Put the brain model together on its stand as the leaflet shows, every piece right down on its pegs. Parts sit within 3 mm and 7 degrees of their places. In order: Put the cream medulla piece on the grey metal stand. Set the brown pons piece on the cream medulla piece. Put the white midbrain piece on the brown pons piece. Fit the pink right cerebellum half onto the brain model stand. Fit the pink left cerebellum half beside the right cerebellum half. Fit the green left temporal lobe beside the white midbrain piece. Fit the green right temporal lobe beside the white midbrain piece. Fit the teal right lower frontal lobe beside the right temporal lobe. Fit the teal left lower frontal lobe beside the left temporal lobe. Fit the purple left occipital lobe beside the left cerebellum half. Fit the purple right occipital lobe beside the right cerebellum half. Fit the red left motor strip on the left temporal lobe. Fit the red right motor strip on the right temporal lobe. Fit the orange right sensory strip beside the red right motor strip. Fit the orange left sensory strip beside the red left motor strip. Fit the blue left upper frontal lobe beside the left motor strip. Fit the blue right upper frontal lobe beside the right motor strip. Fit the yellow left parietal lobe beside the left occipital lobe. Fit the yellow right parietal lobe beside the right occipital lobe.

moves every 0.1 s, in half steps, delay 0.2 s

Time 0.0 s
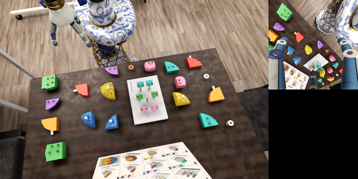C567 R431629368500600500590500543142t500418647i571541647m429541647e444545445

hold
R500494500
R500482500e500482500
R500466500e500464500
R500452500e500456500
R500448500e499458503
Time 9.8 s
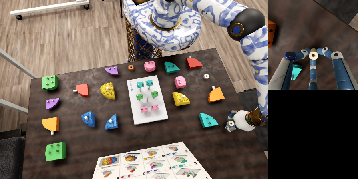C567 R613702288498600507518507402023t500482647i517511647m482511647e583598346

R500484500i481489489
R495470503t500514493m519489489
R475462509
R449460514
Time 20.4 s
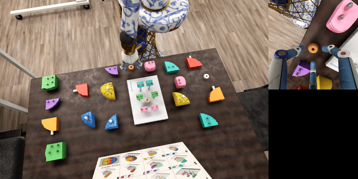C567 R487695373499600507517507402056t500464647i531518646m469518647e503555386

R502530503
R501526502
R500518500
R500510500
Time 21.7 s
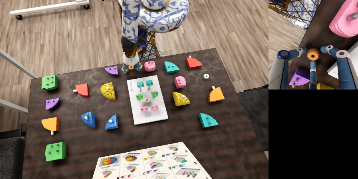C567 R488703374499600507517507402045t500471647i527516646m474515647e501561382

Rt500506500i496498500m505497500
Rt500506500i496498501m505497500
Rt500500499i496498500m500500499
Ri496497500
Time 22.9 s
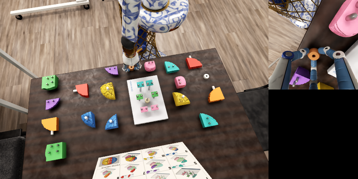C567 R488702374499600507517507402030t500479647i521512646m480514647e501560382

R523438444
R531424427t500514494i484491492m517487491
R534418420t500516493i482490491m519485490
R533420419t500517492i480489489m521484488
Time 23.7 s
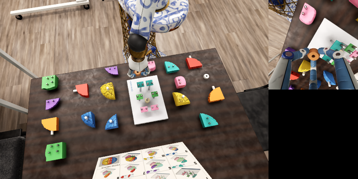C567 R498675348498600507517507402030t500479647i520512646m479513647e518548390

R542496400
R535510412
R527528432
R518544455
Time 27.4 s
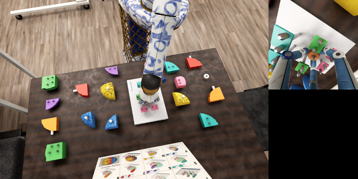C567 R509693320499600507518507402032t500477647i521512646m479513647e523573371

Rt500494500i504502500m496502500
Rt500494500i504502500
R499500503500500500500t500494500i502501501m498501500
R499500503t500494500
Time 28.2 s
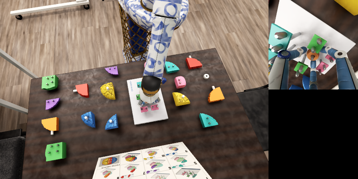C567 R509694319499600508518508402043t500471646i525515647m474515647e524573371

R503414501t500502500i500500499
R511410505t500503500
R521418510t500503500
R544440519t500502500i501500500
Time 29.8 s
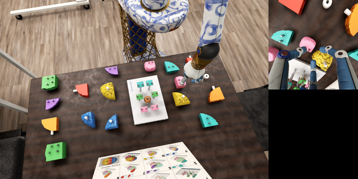C567 R563684343499600503518503402043t500471646i526514646m474515647e554557390

R599536545497500499500
R584532536
R565526529
R542520520499500498500
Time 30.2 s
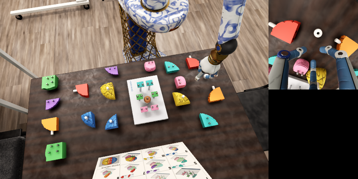C567 R586692352499600501518501402043t500471646i526514646m474515647e568562394

R525512510
R512506504
hold
hold
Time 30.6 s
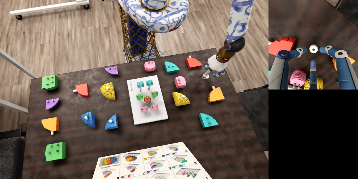C567 R596697356500600500518500402043t500471646i526514646m474515647e575566397

hold
hold
R497508499t500496500i503502500m497501500
R497516499
R496524498t500497500
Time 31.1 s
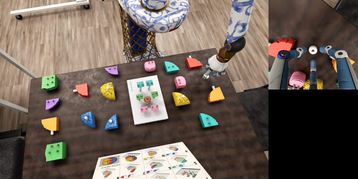C567 R597697357500600500518500402043t500471646i526514646m474515647e575567397

R496528498
R499524498
R500516500
R500508500
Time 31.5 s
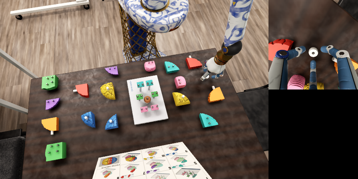C567 R596702356500600500518500402050t500467646i528516646m471516647e576570395

hold
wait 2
Rt500505500i496498500m505497500
hold
Ri496498500m505497500
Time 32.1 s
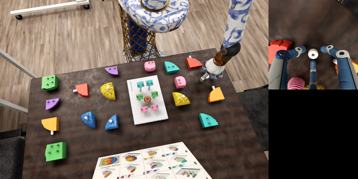C567 R596704356500600500518500402050t500467646i528516646m471516647e576572394

Rt500505500i496498500m505497500
Rt500505500i496498500m505497500
Ri496498500m505497500
Rt500505500i496498500m505497500
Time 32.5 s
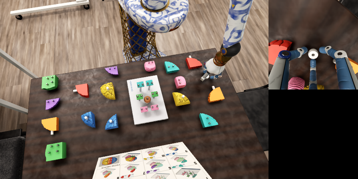C567 R596704356500600500518500402037t500473646i524514646m477513647e576572394

Rt500505500i496498500m505497499
Ri496498500m505497499
Rt500500501i496497500m503499500
Rt500505498i493496497m508496497
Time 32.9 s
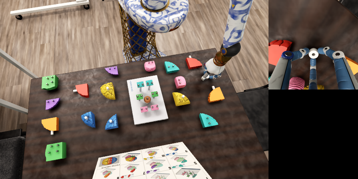C567 R596704356500600500518500402027t500479647i520512647m482510647e576572394

Rt500512495i486491493m515492492
Rt500515492i483490490m518490489
Rt500511495i487492493m514492492
R500492500
R500480500i487492493
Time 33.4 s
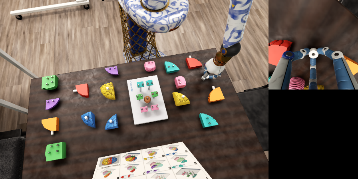C567 R596704356500600500518500402023t500480646i518511646m484509646e576572394

R489470495t500511495i486492492
R470466487
R443464475
R416466464t500512494i485491492m514492492
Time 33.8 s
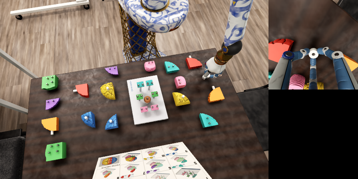C567 R596700356500600500518500402023t500480646i518511646m484509646e575569395

R399466456m515491492
R393464451
R390464450t500513494i484490491
R392464452t500514494i483490491m517490491
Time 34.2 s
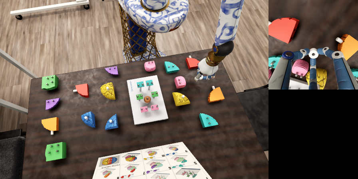C567 R579693349500600500518500402023t500480646i518511646m484509646e564562391

R390464450i483489490m517490490e438482486
R390464450e441486486
R389464451t500515493i482489490m518490490e439488487
R389464451
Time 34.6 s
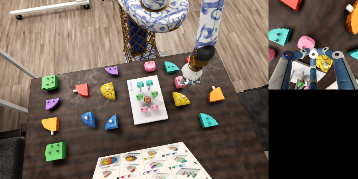C567 R556685339500600500518500402023t500480646i518511646m484509646e549557387

R392466452i482489490
R394468452
R401476455
R414490461
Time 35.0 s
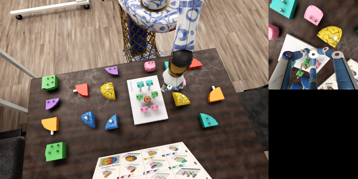C567 R532678329500600500518500402023t500480646i518511646m484509646e535555384

R431510469
R449532476
R468540485
R486532493
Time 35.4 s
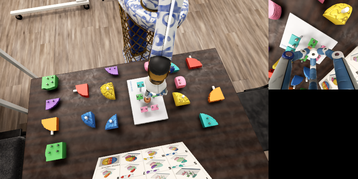C567 R514676321500600501518500402023t500480646i518510646m484509646e525559380

R496518498
R498508501
hold
hold
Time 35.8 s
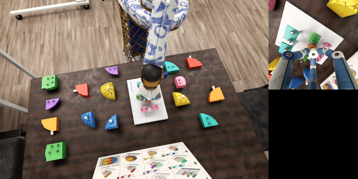C567 R509682318500600500518500402023t500480646i518510646m484509646e523564376

hold
hold
R497506502
R493510504
R495512503
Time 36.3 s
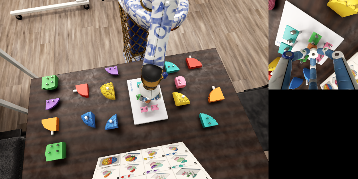C567 R509683319500600500518500402023t500480646i518510646m484509646e523564376

R497514502i482488490m518489490
R498516501
R500516500
R500516500
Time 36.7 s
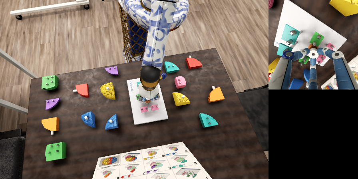C567 R508686319500600500518500402023t500480646i518510646m485508646e522565376

R500514500
hold
R500504500
hold
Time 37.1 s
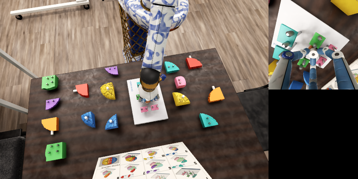C567 R508689319500600500518500402023t500480646i518510646m485508646e522567374

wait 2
Rt500508497i491494496m509495496
Rt500499500i499500500m501500500
Ri501500500m499500500
Rt500498500i501501500m499501500
Rt500498500i502501500m498501500
Rt500498500i502501500m498501500
Rt500496500i504502500m494504500
Ri503502500
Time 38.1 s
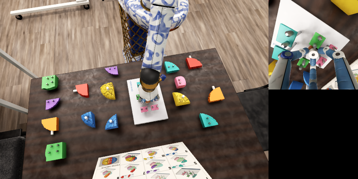C567 R508689319500600500518500402028t500477646i520512646m483509647e522567374

Ri502501500
hold
R500492500
R500478500
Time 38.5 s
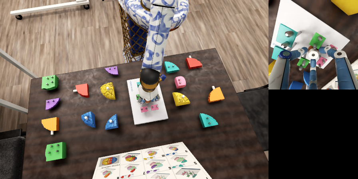C567 R508689319500600500518500402037t500474646i523513646m477513647e522567374

R504456502
R508434504
R520428513
R541440526
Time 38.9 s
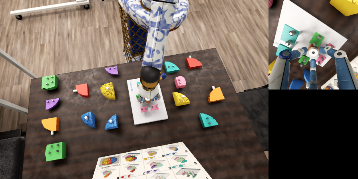C567 R509684319500600500518500402037t500473646i524513646m477513647e522564376

R566464538
R585488549
R601504558
R608510563
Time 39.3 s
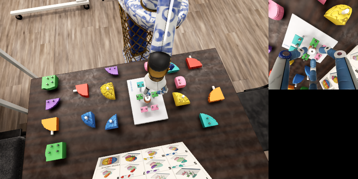C567 R517672324500600499518499402038t500473646i524513646m477513647e527554384

R607512564
R603512562
R591514555
R574518543
